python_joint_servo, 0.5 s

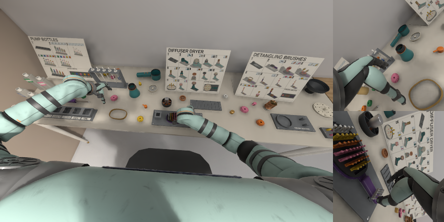R joints 26 21 -56 99 27 -118 90, 410 -135 74, -1 -46 -89, 100 -2 0, 29, tips 13 11 105, 13 68 106, 6 36 62. L joints 17 71 -29 107 63 -61 55, 454 381 176, -1 0 -100, -100 2 1, 81, tips 13 10 103, 18 -89 104, 3 -89 105. Torso joints 360. Base. Camera 74 7 694, 50 3 -87, 7 -100 0
right.servo_j([0.455, 0.362, -0.970, 1.721, 0.464, -2.061, 1.573])
right.gripper.move(0.029)
right.move_thumb(0.013, 0.011, 0.105)
right.move_index(0.013, 0.068, 0.106)
right.move_middle(0.006, 0.036, 0.062)
left.servo_j([0.298, 1.235, -0.511, 1.870, 1.103, -1.067, 0.959])
left.gripper.move(0.081)
left.move_thumb(0.013, 0.010, 0.103)
left.move_index(0.018, -0.089, 0.104)
left.move_middle(0.003, -0.089, 0.105)
torso.move(0.360)
base.move(0.000, 0.000, 0.000)

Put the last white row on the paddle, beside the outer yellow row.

right.servo_j([0.406, 0.586, -0.915, 1.880, 0.532, -1.685, 1.572])
right.gripper.move(0.025)
right.move_thumb(0.013, 0.013, 0.105)
right.move_index(0.012, 0.066, 0.106)
right.move_middle(0.005, 0.036, 0.062)
left.servo_j([0.298, 1.236, -0.510, 1.868, 1.105, -1.066, 0.957])
